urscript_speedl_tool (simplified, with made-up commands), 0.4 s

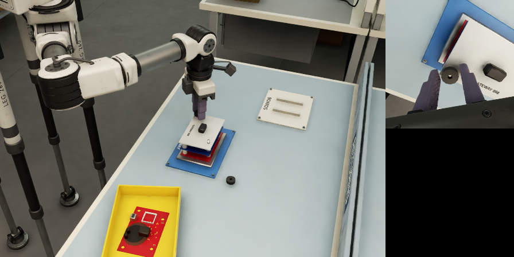R 22 752 993, 0 100 0, 36 0 -93, 30. Base. Camera 837, 0 63 77, 100 -1 0

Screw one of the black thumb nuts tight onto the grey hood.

speedl(in_tool([0.000, 0.000, 0.000, 0.00, 0.00, -2.02]), a=5)
rq_move(185)
set_base([0.000, 0.000, 0.000])
